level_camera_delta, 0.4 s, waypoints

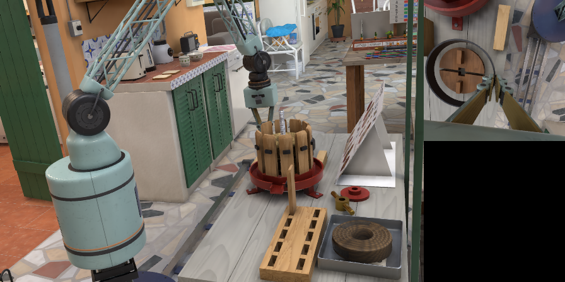R 150 632 1715, 3 100 0, -93 3 36, 5. Base. Camera 690, -4 33 94, 99 13 0

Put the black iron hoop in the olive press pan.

R494347473499500500495 B500500500
